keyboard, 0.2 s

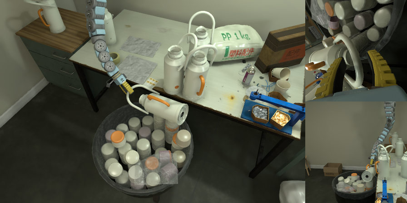R -192 1078 937, 55 72 -41, -49 68 54, 53. Base. Camera 1088, -3 78 62, 100 3 0

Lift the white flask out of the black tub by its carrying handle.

> d9 f12 s6 x1
